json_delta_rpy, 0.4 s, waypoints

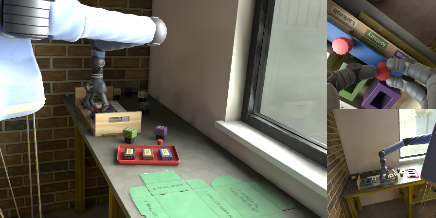R 662 202 932, -1 1 -100, -12 99 1, 15, tips 0 -19 158, 15 17 159, -15 19 160. Base. Camera -478 -1319 1518, 71 65 -28, 69 -72 6

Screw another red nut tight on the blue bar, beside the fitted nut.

{"arm": {"position": {"x": -1.5, "y": 1.3, "z": -1.1}, "rotation": {"roll": -0.5, "pitch": 0.1, "yaw": -45.5}, "grip": 0.00, "thumb": {"thumb_x": 0.0, "thumb_y": 14.9, "thumb_z": -8.1}, "index": {"index_x": 0.0, "index_y": -11.9, "index_z": -6.2}, "middle": {"middle_x": 0.0, "middle_y": -14.7, "middle_z": -7.3}}, "base": {"forward": 0.1, "left": 0.0, "turn_left": 0.0}}
